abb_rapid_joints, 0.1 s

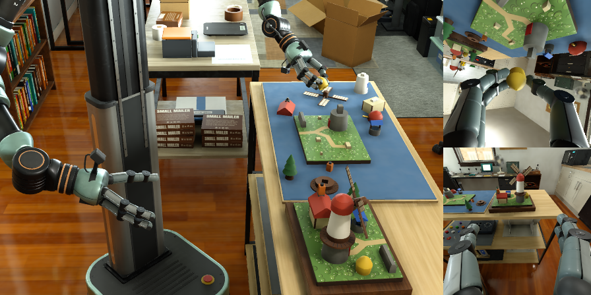R joints -17 40 82 129 -50 -18, 461 -327 190, 65 70 -29, 74 -67 3, 126, tips 0 -75 146, 12 74 147, -12 74 147. L joints -55 51 107 -111 -18 75, 337 412 162, 88 -11 -46, 3 98 -17, 24, tips 0 21 145, 12 -20 146, -12 -20 147. Torso joints 945. Base. Camera 1186 -832 862, -60 59 -53, 70 72 0
T_ROB_R: MoveAbsJ [-16.6,40.1,82.0,128.6,-49.7,-17.6], vmax, fine, tool0;
T_ROB_R: g_MoveTo 126.1;
T_ROB_R: Set_thumb [0.0,-74.9,145.6];
T_ROB_R: Set_index [11.5,73.6,146.7];
T_ROB_R: Set_middle [-11.5,73.6,146.7];
T_ROB_L: MoveAbsJ [-55.1,50.7,106.7,-110.6,-17.6,75.2], vmax, fine, tool0;
T_ROB_L: g_MoveTo 24.4;
T_ROB_L: Set_thumb [0.0,21.4,145.2];
T_ROB_L: Set_index [11.5,-20.1,146.3];
T_ROB_L: Set_middle [-11.5,-20.1,146.6];
Set_torso [944.9];
Set_base [0.0,0.0,0.0];

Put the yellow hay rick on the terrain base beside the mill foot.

T_ROB_L: MoveAbsJ [-57.3,53.4,110.4,-84.8,-15.2,52.7], vmax, fine, tool0;
T_ROB_L: g_MoveTo 9.8;
T_ROB_L: Set_thumb [0.0,9.0,140.6];
T_ROB_L: Set_index [11.5,-10.5,143.5];
T_ROB_L: Set_middle [-11.5,-8.4,142.8];
Set_base [0.1,0.0,0.0];
